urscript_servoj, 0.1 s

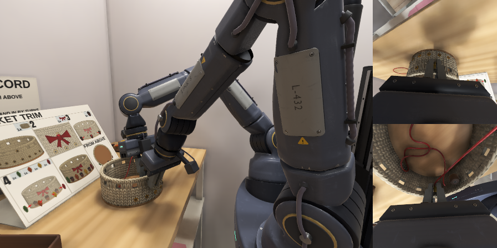R joints -26 47 3 76 -5 75 -117, 453 35 75, -26 15 -95, -50 -87 0, 9. L joints -30 18 -5 124 -35 23 23, 418 55 72, 39 -23 -89, 50 87 0, 7. Torso joints 402. Base. Camera 213 520 347, 22 -95 -20, -97 -23 1
servoj([-0.4497, 0.8220, 0.0571, 1.3334, -0.0821, 1.3114, -2.0421]) # right
rq_move(234) # right
servoj([-0.5296, 0.3143, -0.0865, 2.1558, -0.6183, 0.4100, 0.3932]) # left
rq_move(239) # left
set_torso([0.402])
set_base([0.000, 0.000, 0.0000])

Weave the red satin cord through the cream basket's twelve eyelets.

servoj([-0.4495, 0.8216, 0.0574, 1.3334, -0.0818, 1.3127, -2.0431]) # right
rq_move(204) # right
servoj([-0.5306, 0.3146, -0.0879, 2.1556, -0.6196, 0.4103, 0.3955]) # left
rq_move(254) # left
set_base([0.000, 0.000, 0.0001])
